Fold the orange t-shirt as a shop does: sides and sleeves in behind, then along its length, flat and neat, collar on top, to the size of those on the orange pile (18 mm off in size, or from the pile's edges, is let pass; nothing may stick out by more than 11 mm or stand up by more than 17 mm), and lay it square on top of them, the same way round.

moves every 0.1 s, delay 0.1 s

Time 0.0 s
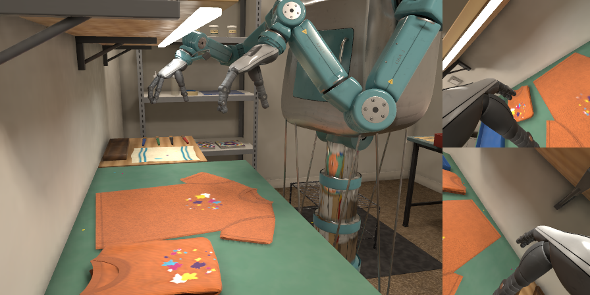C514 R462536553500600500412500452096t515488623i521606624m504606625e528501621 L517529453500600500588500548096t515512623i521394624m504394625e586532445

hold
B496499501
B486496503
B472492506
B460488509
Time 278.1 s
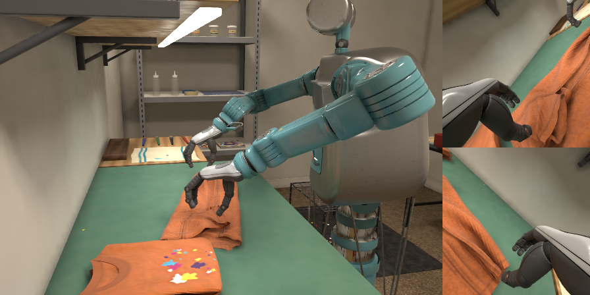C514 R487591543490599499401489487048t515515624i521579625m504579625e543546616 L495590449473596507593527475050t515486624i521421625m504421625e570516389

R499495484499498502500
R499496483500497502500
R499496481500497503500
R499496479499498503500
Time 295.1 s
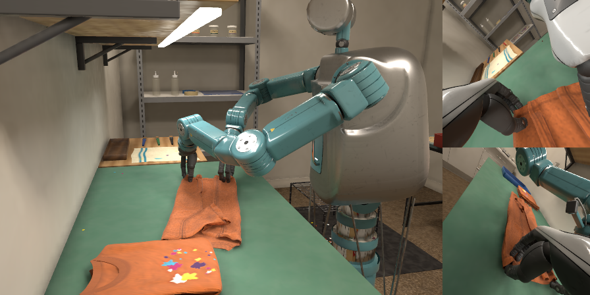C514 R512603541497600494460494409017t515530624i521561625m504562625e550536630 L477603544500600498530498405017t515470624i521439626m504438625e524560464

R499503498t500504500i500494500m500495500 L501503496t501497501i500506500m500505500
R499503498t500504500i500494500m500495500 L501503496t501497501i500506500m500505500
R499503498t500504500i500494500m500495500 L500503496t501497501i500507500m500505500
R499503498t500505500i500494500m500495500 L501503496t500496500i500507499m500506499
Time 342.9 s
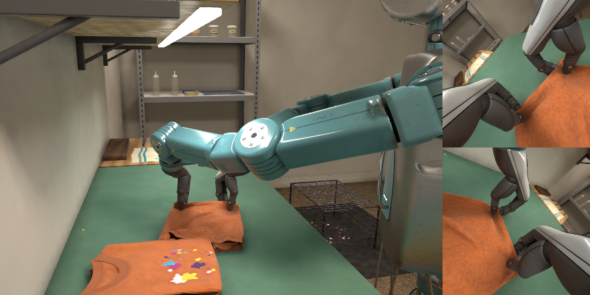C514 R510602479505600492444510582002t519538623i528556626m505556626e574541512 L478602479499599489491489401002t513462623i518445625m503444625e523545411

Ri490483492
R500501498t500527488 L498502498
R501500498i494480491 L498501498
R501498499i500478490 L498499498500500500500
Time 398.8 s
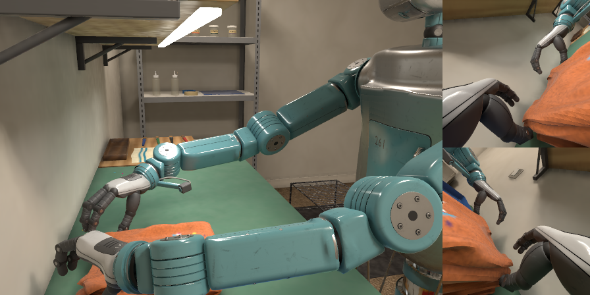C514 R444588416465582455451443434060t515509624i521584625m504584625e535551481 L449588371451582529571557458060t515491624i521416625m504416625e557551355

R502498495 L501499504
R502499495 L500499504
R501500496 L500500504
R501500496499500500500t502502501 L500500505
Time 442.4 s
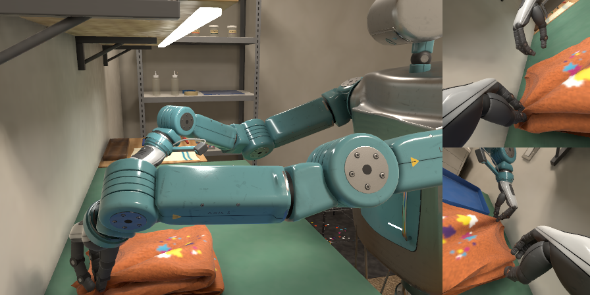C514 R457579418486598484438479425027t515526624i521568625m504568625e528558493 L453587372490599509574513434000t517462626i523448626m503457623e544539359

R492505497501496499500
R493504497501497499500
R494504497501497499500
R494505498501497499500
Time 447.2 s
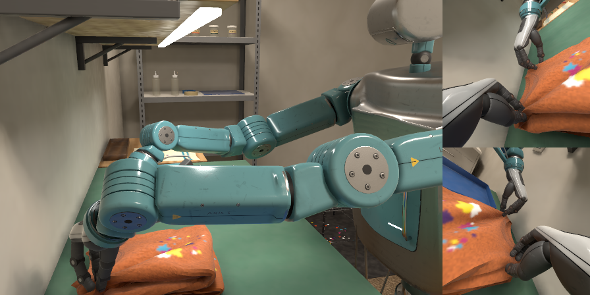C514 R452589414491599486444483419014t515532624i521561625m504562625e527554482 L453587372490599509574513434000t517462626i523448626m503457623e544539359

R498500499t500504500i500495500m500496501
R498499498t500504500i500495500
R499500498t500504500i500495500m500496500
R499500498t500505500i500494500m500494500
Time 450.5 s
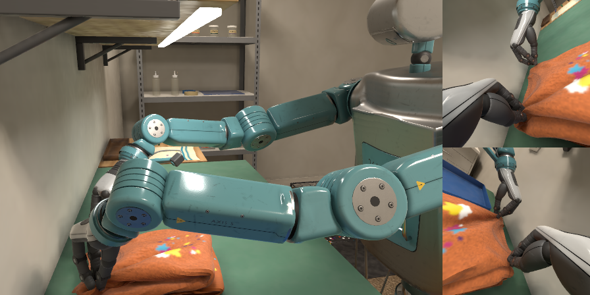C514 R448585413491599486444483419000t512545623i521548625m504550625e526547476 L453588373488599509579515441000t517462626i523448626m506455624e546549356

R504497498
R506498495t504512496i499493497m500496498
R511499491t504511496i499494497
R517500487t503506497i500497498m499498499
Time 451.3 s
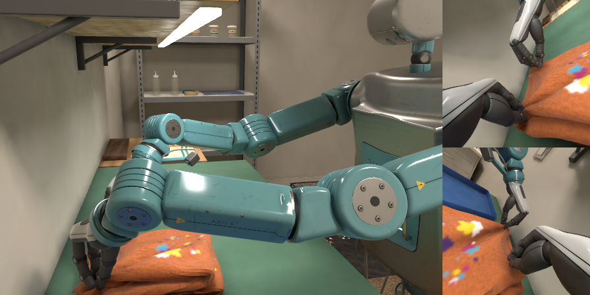C514 R457583406490599486444483419000t513544623i522550625m503551625e527553479 L453588373488599509579515441000t517462626i523448626m506455624e546549356

R508502492500500500500m500499500 L500500500
R506503493
R505505495
R503506496
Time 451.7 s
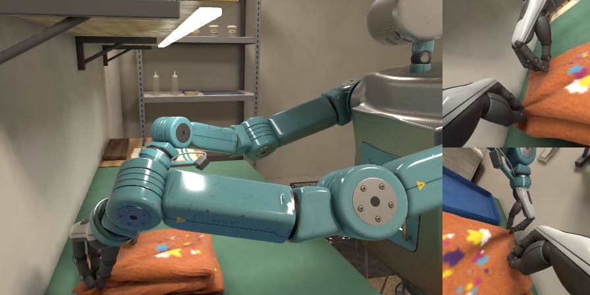C514 R461584402490598486444483419000t513543623i522551626m503551625e528555479 L453587373488599509579515441000t517462626i523448626m506455624e546549356

R502506498
R501506498t502507498i499493498m500497499
R501506499t503518493i498486494m501493497
R501505500t505528487i497480490m501490495
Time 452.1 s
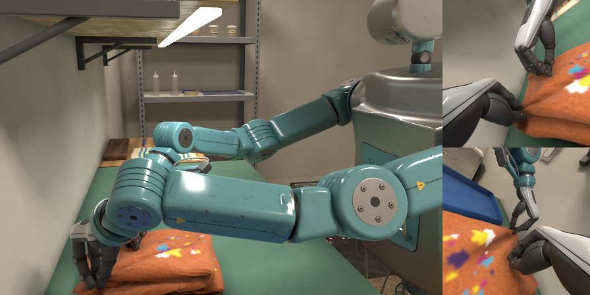C514 R463587400490599486444483419000t513543623i522550626m503551625e528556478 L453587373488599509579515441000t517462626i523448626m506455624e547549356

R500503501
R498501503i496486493
R497500504t506522489i497485492
R497500505i498484492
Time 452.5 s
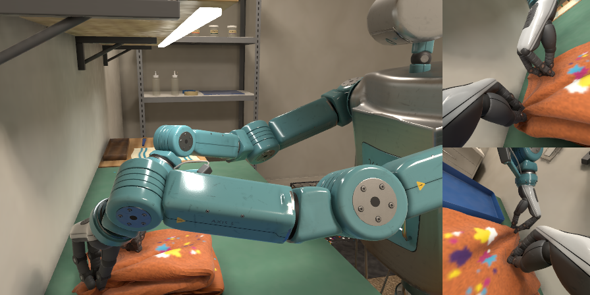C514 R463588401490598486444483419000t512550621i520545624m502550625e528557479 L453587373488599509579515441000t517462626i523448626m506455624e547549356

R498500505m503490495
R498501506 L500500501
R497501506t506522489
R497501507
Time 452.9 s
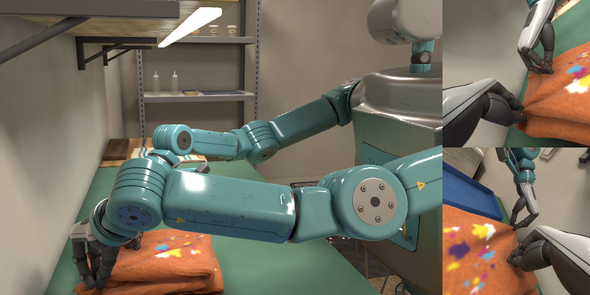C514 R461588403490598486444483419000t512550622i521545624m502550625e528557480 L453587373488599509579515441000t517462626i523448626m506455624e547549356

R497500507 L500501500
R497500507t506523489
R496501508
R496501508i497484491 L500500501
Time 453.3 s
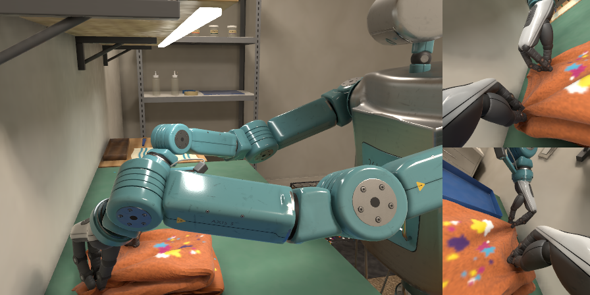C514 R460588406490598486444483419000t512550622i521545624m502550625e528557482 L453588373488599509579515441000t517462626i523448626m506455624e547549356

R497501508t506523488
R497500508m503489494
R497500508
R497501507
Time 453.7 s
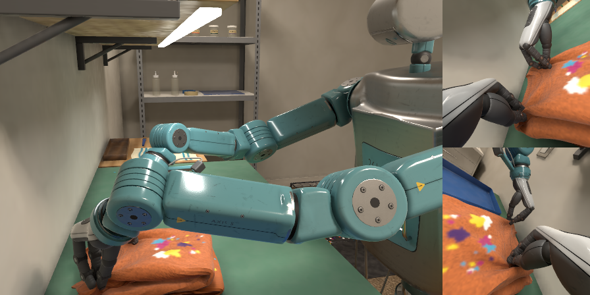C514 R459589409490598486444483419000t512551622i521545624m501550625e528557484 L453588374488599509579515441000t517462626i523448626m506455624e547549357

R497501507 L499501501
R497501507
R497500507
R497500506
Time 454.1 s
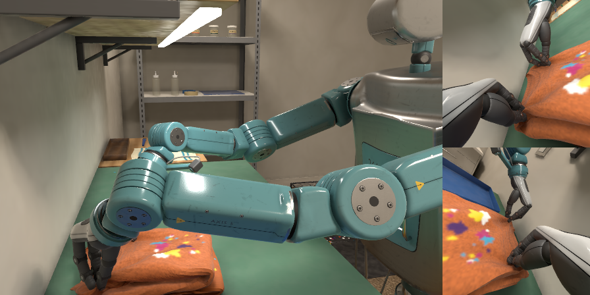C514 R458589412490598486444483419000t512551622i521545623m502550625e528558486 L453588374488599509579515441000t517462626i523448626m506455624e546549357

R498500506
R498501505
R498501504
R498500503
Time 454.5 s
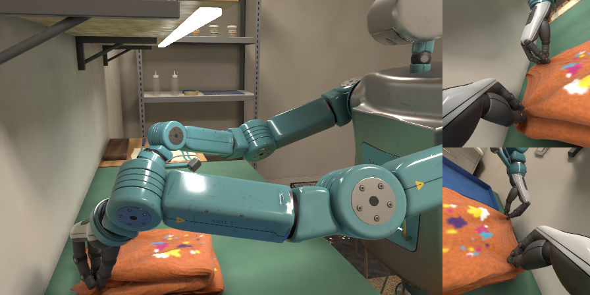C514 R457589415490598486444483419000t512551622i521545623m502550625e528558487 L453588374488599509579515441000t517462626i523448626m506455624e546549357

R499500502
R500500501
hold
hold
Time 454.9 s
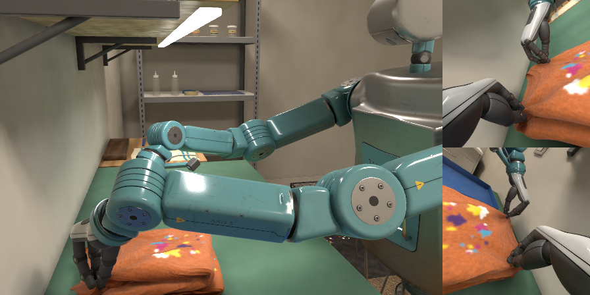C514 R456589416490599486444483419000t512551622i521545623m502550625e528558488 L453588374488599509579515441000t517462626i523448626m506455624e546549357

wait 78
Rt506521490i497486493m503491495 L501500500t501467485i496522489m499505496
Rt505506496i499498498m503499497 L502499499499500499500t500481492i497510495m499496499
Rt503487501i501515502m502510500 L502499498499500498500t498501497i499492500m499486501
Rt503481502i501522502m501513500 L502499498498500498500t498512499i499486499m500481502
Rt503481503i500516502m500509500 L502499499498500498500t499515500i500486499m501483502
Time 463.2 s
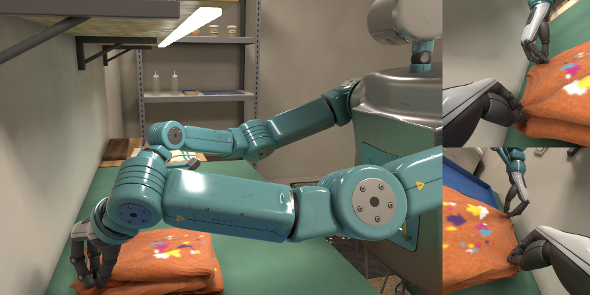C514 R456589416490599486444483419000t513551621i522548624m503553625e528558488 L453588373489599508579513441000t516461625i521445626m504451623e546548357

Rt503479503i500514501m501510500 L502498499499500498500t499514501i500488499m501485501
Rt500489501i499505500 L502498499499500498500t500505500i500496500m500493501
L502499499499500498500m500497500
R500499501 L502499498499500498500
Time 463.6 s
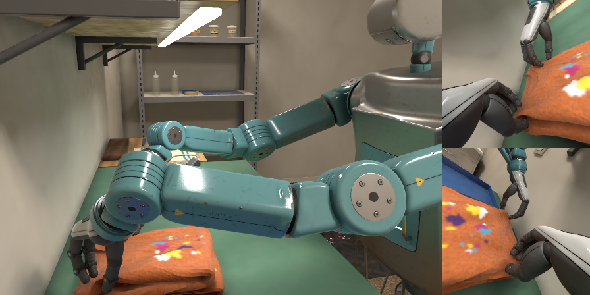C514 R456589416490599486444483419021t515529624i522565625m504566625e528558488 L454587373492600506580510440028t515475624i521431625m505432625e546547357

L502499498498500498500i500501500m500501500
L501499499
hold
R500499500 L500500499
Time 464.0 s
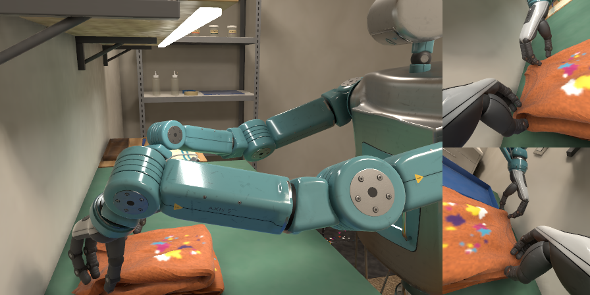C514 R456589416490598486444483419026t515527624i521567626m504568625e528558488 L455587372495600504580506440027t515474624i521432625m504432625e546546357

L500500498
R500498501 L500499497
R500496501 L499499497
R500494501 L500499497
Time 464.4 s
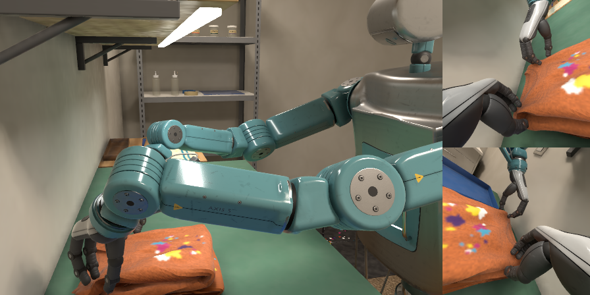C514 R456588416490599486444483419026t515527624i521567626m504568625e527557488 L455586371495600504580506440027t515474624i521432625m504432625e546546357

R500493500 L500499497
R499492500 L500499495
R499492501 L500498495
R500492501500501500500 L502497495500499500500
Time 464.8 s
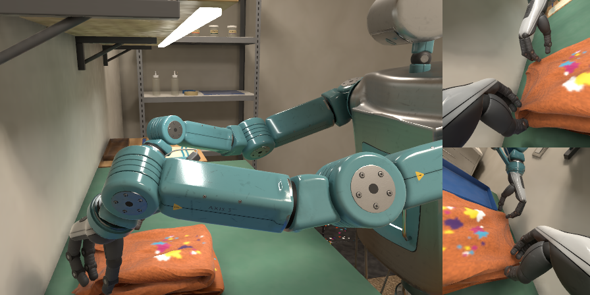C514 R456585416490598486444483419026t515527624i521567626m504568625e527556488 L455586370495600504580506440027t515474624i521432625m504432625e545545356

R500491501500502500500 L502496496501498500500
R499491502500505500500 L502493495501496501500
R498491503500508500500 L502489495501495502500
R498491503500510501500 L503487495501494502500
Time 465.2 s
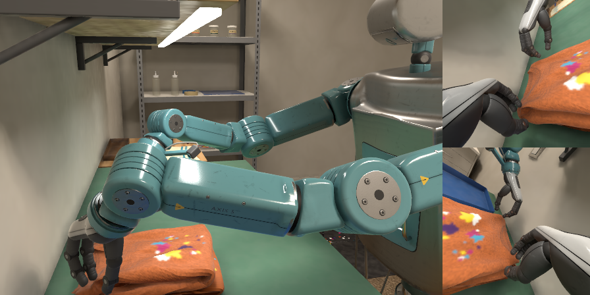C514 R456582417490598486441483421026t515527624i521567626m504568625e527555489 L456584368494600504582508443027t515474624i521432625m504432625e547547354

R498491503500510501500 L502486495501494501500
R498491503499509501500 L502487497501492501500
R497490504499509501500 L502487498501490502500e506508490
R497490504499509500500 L502489499500488502500
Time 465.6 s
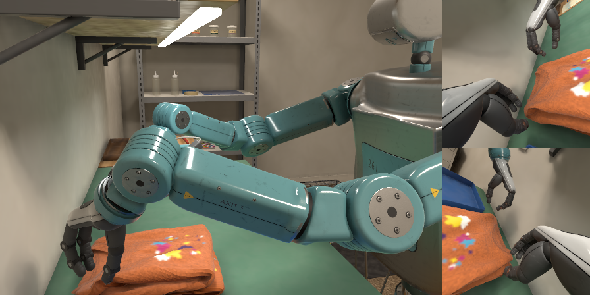C514 R455578418487598487431481430026t515527624i521567626m504568625e527555490 L456578366491599505587510451027t515474624i521432625m504432625e549551350

R496490504500509500500 L502489498500488502500
R496490505500508500500 L502489499501489501500
R496490505500508501500 L503489499501489501500
R496490505500508501500 L503490500500490501500
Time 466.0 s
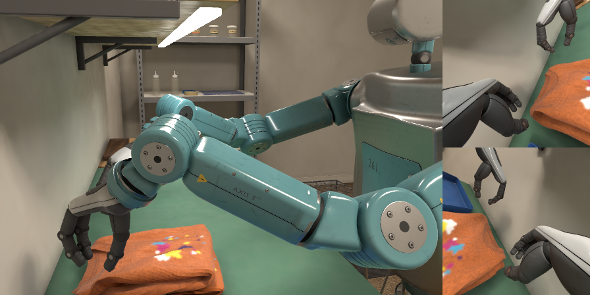C514 R453573420485598488422481440026t515527624i521567626m504568625e526554491 L457573365488599504594513467027t515474624i521432625m504432625e551554347

R496491505500507500500e498494502 L502490500500490502500
R496491505500507500500e497493502 L502490501500491502500
R496492505500507500500 L503491501500491501500
R497492504500506500500 L502492501501492501500
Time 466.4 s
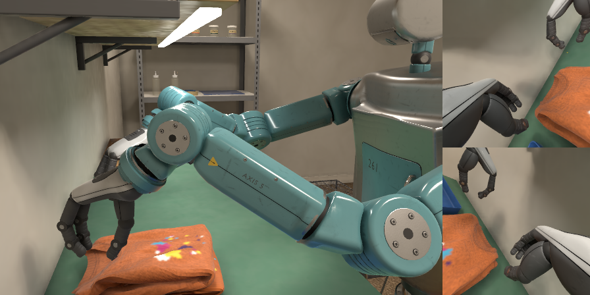C514 R451569423483598490416480449026t515527624i521567626m504568625e525552491 L458569365485599502597515482027t515474624i521432625m504432625e552556347

R497493503500505500500 L502493501501493501500
R497493503500504501500 L502494501500494501500
R497494503499504501500 L501495501500495500500
R498496503 L501498501500497500500
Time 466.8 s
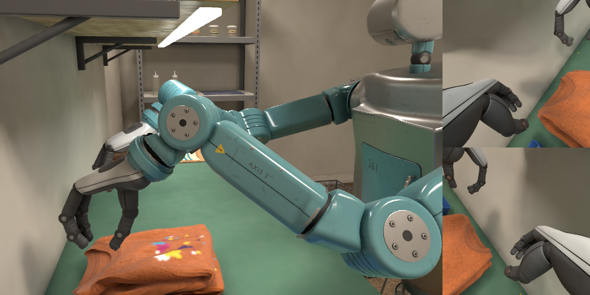C514 R450566424482598491412480456026t515527624i521567626m504568625e525550491 L459565365483599501598517493027t515474624i521432625m504432625e552557347

L500499500
hold
hold
R499502499499498501500t500497500i500503500m500502500 L499502500500502502500t500503500i500497500m500497500
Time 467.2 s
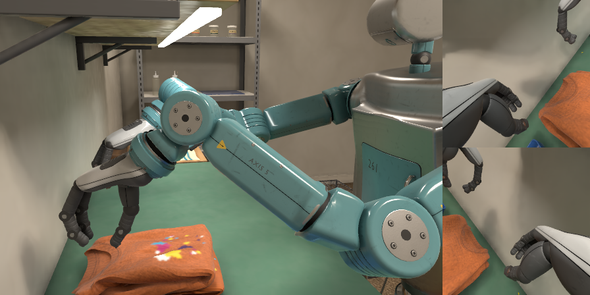C514 R450565425481598491412479458026t515527624i521567626m504568625e525550491 L459565365483599501598517495027t515474624i521432625m504432625e552556347

R497504498498496502500t500492500i500508500m500508500 L499504501501504503500t500509500i500491500m500491500
R496506497498495503500t500486500i500513499m500513500 L498505501502505504500t500514500i500486500m500486500
R496506496497494504500t500485500i500514499m500515500 L497506500502506505500t500514500i500486500m500486500
R496507496496493505500i500510500m500510500 L498507500502507506500
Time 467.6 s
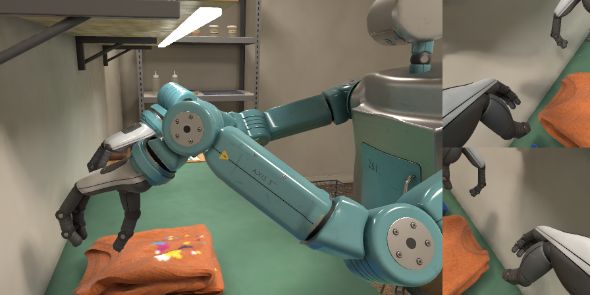C514 R448567424478597487415475454044t515517624i521577625m504577625e525551492 L458566366478598504597522490047t515484624i521422626m504422625e553558346

R496508497496492505500 L498507500502508507500
R495508497495492505500 L497508500502508508500
R495509497495492505500 L497509500502508508500
R495510497495491506500 L498510500502509508500
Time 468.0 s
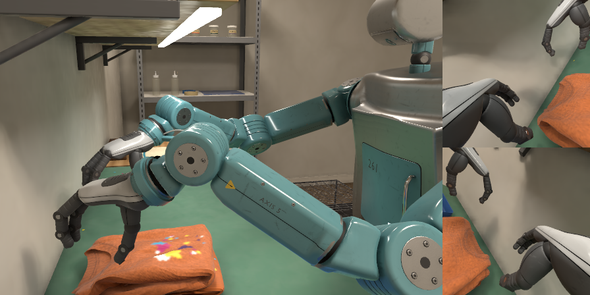C514 R446570422473594478423466446060t515510624i521584626m504584625e526555494 L457570366469595509592532480060t515491624i521416625m504416625e557563344

R496510496495490506500 L498511500502510508500
R496510497494490506500 L498511500503510508500
R497511497494490507500 L498511501503510509500
R497512498494490507500 L498512500503510509500
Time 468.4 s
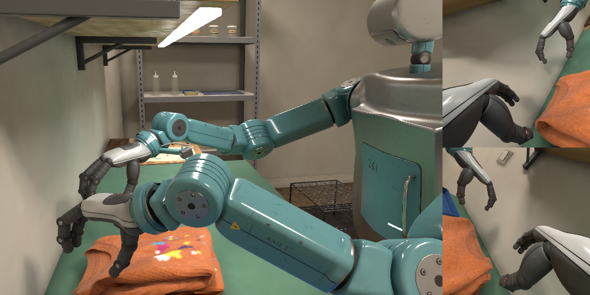C514 R444574420469589467435455439060t515509624i521584626m504584625e528559496 L456574367460590518584544468060t515491624i521416625m504416625e560567343

R498512499495490506500 L499512500503510509500
R499512499495491506500 L500512500502509508500
R500512499496493505500 L500511500502507506500
R500511500498496503500 L500511500501504503500
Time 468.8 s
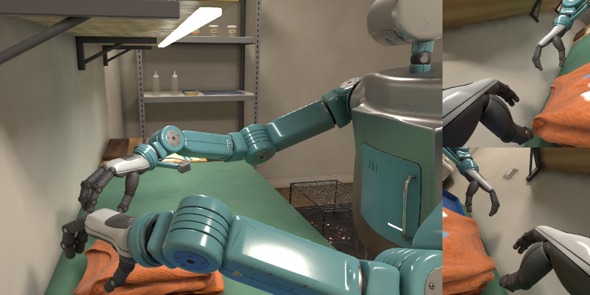C514 R443579419466583456449444435060t515509624i521584626m504584625e529562496 L455578367452583527573555459060t515491624i521416625m504416625e563571342

R500511499 L499511501
R500511498 L500510502
R500510499 L500510501500500500500
R500509500 L500510500
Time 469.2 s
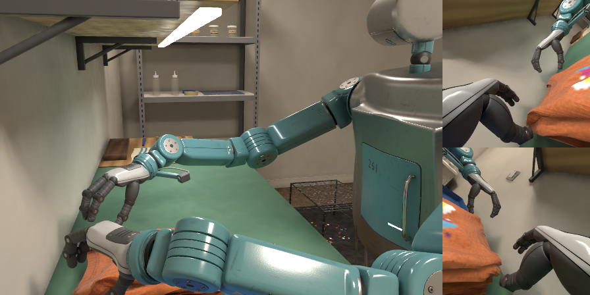C514 R443584419466582454451443434060t515509624i521584626m504584625e530565495 L455583368451582529571557458060t515491624i521416625m504416625e563572343

R500509500 L500510501
R500509499 L501508501
R500509499 L501507501
R501507500 L501506500
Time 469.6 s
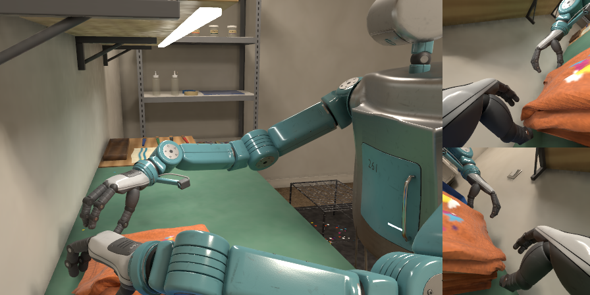C514 R443588419466582454451443434060t515509624i521584626m504584625e531566494 L455587368451582529571557458060t515491624i521416625m504416625e564574344

R501506500 L501506501
R500502499 L500503502
R500499497 L500501503
R500498496 L499499503
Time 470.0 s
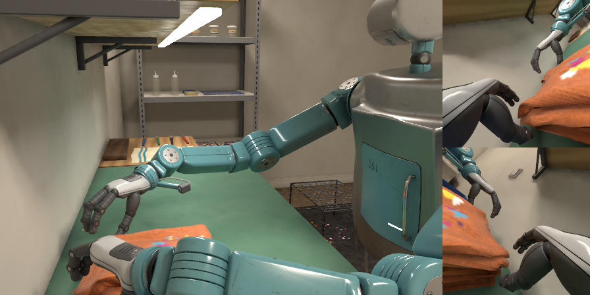C514 R444589418466582454451443434060t515509624i521584626m504584625e532567493 L455589368451582529571557458060t515491624i521416625m504416625e564575345

R501498496 L499499504
R501498496 L499498505
R501498495 L500498506
R501498495 L500499506
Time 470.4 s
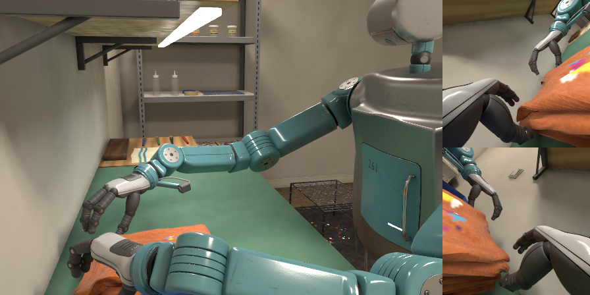C514 R444588416466582454451443434060t515509624i521584626m504584625e531566492 L455588370451582529571557458060t515491624i521416625m504416625e564575345

R501499495 L499500506
R501499495 L499499506
R501499495 L499499505
R502499495 L499499505
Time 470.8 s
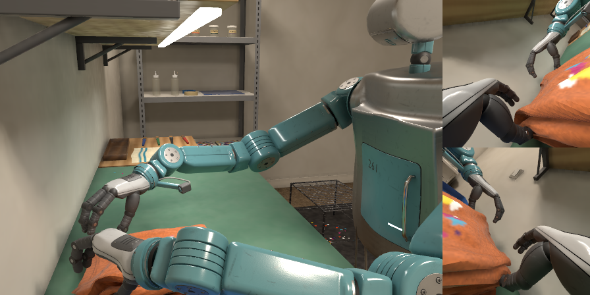C514 R444588414466582454451443434060t515509624i521584626m504584625e531566491 L455588373451582529571557458060t515491624i521416625m504416625e564575346

R502500495 L499500505
R502500495 L500500505
R501500495t503501500 L500500505
R501500494t504502501 L500500505t503498501
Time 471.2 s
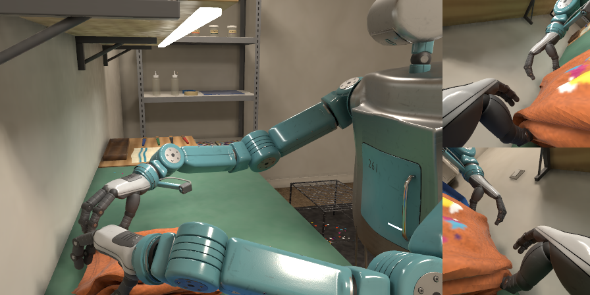C514 R445587413466582455451443434062t512507624i521584626m504584625e531566490 L454587374451582529571557458062t512493624i521416625m504416625e563575347

R502501495t506504501 L499501505t505497501
R501501496 L499501503t503498500
R501501498t505503500 L500500502t501499500
L500500501
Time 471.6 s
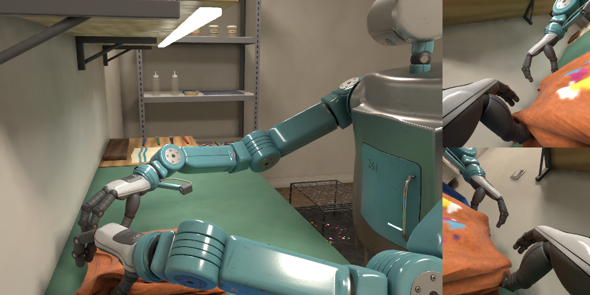C514 R445588411466582455451443434060t515509625i521584626m504584625e531566489 L454588376451582529571557458060t516490625i521416625m504416625e563575348

R500500499
hold
Rt498499500 Lt499500500
hold
Rt497498500
R500500502 L500500498
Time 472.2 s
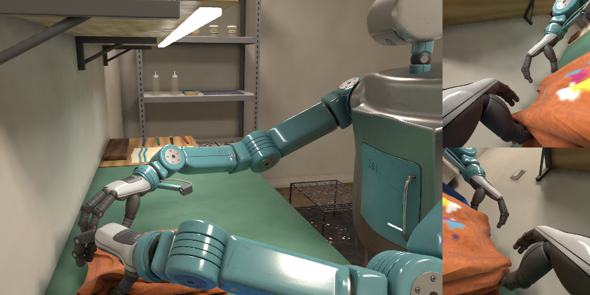C514 R445588411466582454451443434059t517510625i521584626m504584625e531566489 L454588376451582529571557458060t515491625i521416625m504416625e563575348

R499500504t499499500 L500500496
R498500506 L501500494
R498500507 L501500493
R498500508 L501500493
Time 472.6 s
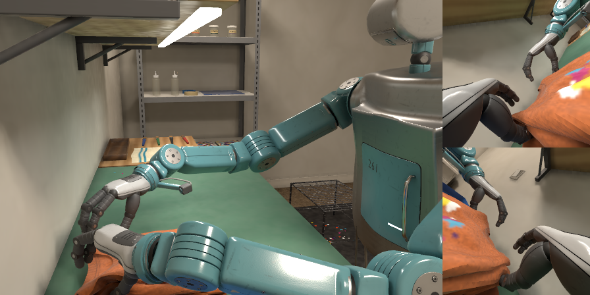C514 R445587412466582454451443434060t515509625i521584626m504584625e531566490 L454587375451582529571557458060t515491625i521416625m504416625e563575347

R498500507 L501499493
R499499507 L501499493
R500499507 L502499494
R500498507e500498508 L502497495
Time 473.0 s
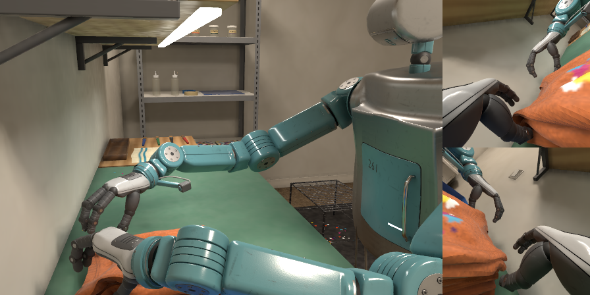C514 R444587415466582454451443434060t515509625i521584626m504584625e531566492 L455587372451582529571557458060t515491625i521416625m504416625e564575346

R501496506 L503495495
R502489506 L503489496
R503485505 L503484496
R502481505500501499500 L503481497
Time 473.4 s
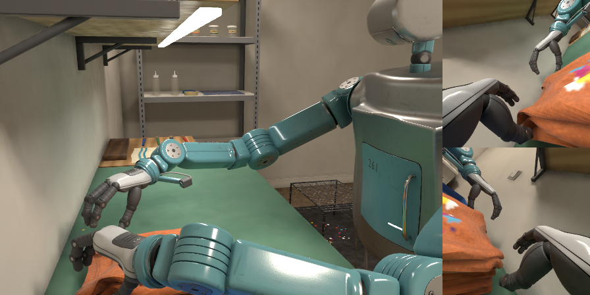C514 R445585418466582454451443434060t515509625i521584626m504584625e531565495 L456585370451582529571557458060t515491625i521416625m504416625e565574344

R503481505501502498500 L503481498500498499500
R504482505503506496500 L503483498498494495500
R504484504506510493500 L502484499497489491500
R503486503507513492500 L502486499497487489500
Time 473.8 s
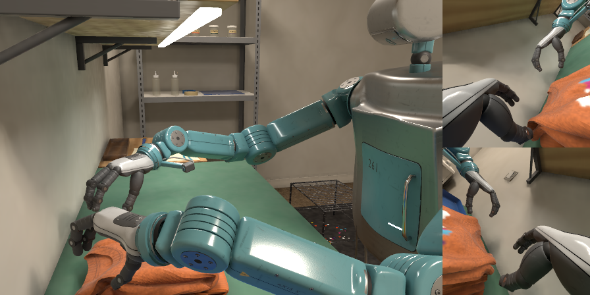C514 R446577420466584458447446435060t515509625i521584626m504584625e530563499 L457577368453584526574554460060t515491625i521416625m504416625e564572342

R502485503507513492500 L502487499497487489500
R503487503507513492500 L502488500497487490500
R503487503506512492500 L502488500497488491500
R502489503506512492500 L502490500498489491500
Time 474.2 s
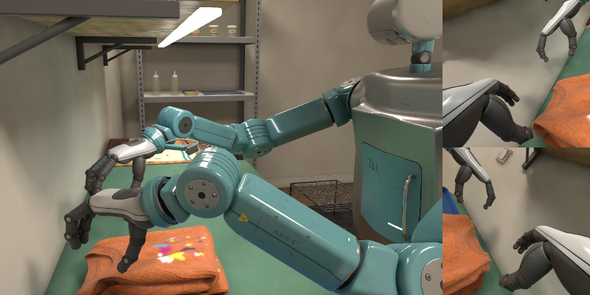C514 R447571422470591473429460442060t515509625i521584626m504584625e528558498 L458572368462592514588540474060t515491625i521416625m504416625e561568342

R502490503506511493500 L501491500498489491500
R503491503505509494500 L501492500498490492500
R502492503505508495500 L501494500498492493500
R502494501504507495500 L501495500498493494500
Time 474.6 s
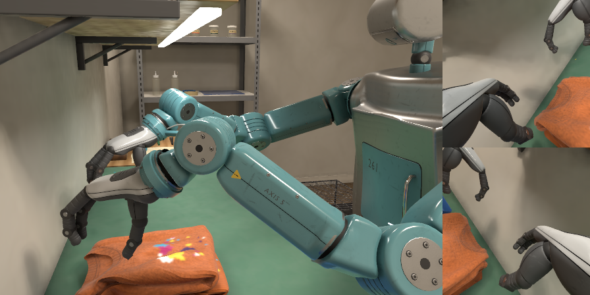C514 R449567424477596484417472452060t515509625i521584626m504584625e526553494 L460568367473596505595528487060t515491625i521416625m504416625e556563345

R502495501504506496500 L501496500498494495500
R501497501502504498500
L500499501499499499500
R500500500
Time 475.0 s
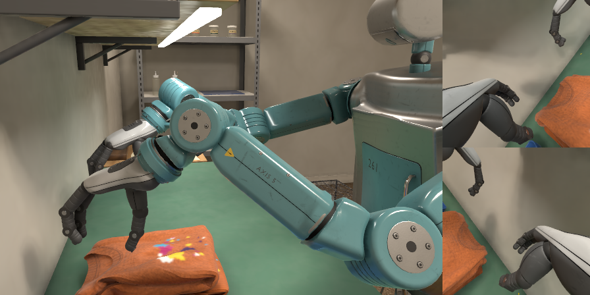C514 R450565425481598491412479458060t515509625i521584626m504584625e525550491 L460566367479598501598521495060t515491625i521416625m504416625e554560347

L500500500500500500500
hold
hold
L498502499500501501500
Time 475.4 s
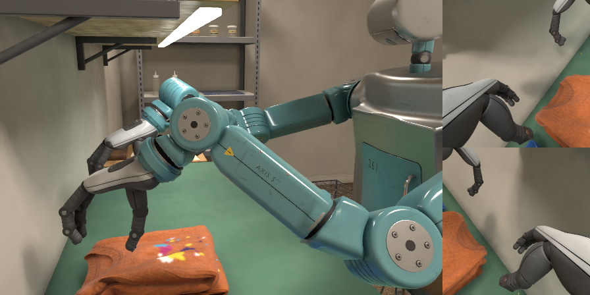C514 R450565425481598491412479458060t515509625i521584626m504584625e525550491 L460566367480598501598520495060t515491625i521416625m504416625e554560347

L496505498500501503500
L495507497501501504500
L495507497501502505500
L495508497501502506500
